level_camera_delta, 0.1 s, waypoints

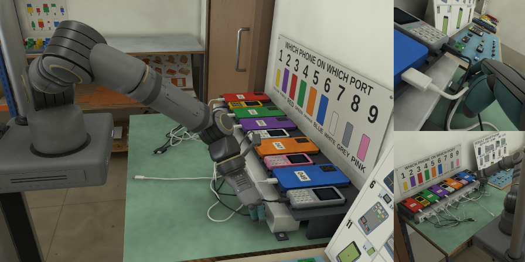R 142 485 527, 37 93 6, 16 0 -99, 5, tips 12 26 90, 15 49 92, 5 38 53. Base. Camera 502, 1 46 89, 100 -1 0

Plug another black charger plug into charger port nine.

R505499503500499500495t505518490i504483488m500500501 B500500500
